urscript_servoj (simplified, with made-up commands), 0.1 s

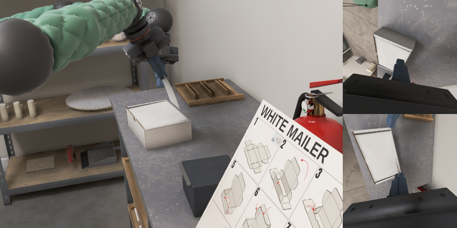R joints 111 42 -99 112 86 -73 -28, 784 -95 999, 40 13 -91, 90 14 42, 0. L joints 98 39 -95 95 -59 70 -26, 802 59 925, -14 -50 -86, 96 15 -24, 0. Torso joints 497. Base. Camera 601 -1273 1331, 16 92 -36, 98 -19 -7
right: servoj([1.9340, 0.7259, -1.7296, 1.9474, 1.4965, -1.2757, -0.4873])
right: rq_move(255)
left: servoj([1.7163, 0.6824, -1.6529, 1.6621, -1.0332, 1.2269, -0.4551])
left: rq_move(255)
set_torso([0.497])
set_base([0.000, 0.000, 0.0000])

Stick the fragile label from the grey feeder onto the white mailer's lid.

right: servoj([1.9377, 0.6610, -1.7427, 1.8998, 1.4882, -1.2739, -0.4661])
left: servoj([1.7175, 0.6828, -1.6525, 1.6637, -1.0333, 1.2266, -0.4534])
set_base([0.000, 0.000, -0.0001])
